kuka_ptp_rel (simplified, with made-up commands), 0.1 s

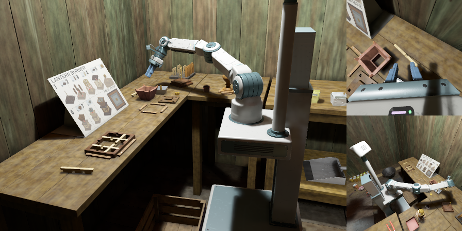R joints 62 76 75 41 142 -74 -62, 676 -401 116, 46 35 -81, 58 -81 -2, 33. Torso joints 403. Base. Camera 39 1432 637, 24 -89 -38, -97 -24 -4

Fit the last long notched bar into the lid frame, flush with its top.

PTP_REL {A1 -0.93, A2 0.53, A3 -0.07, A4 -1.99, A5 -0.09, A6 -0.69, A7 -0.72}
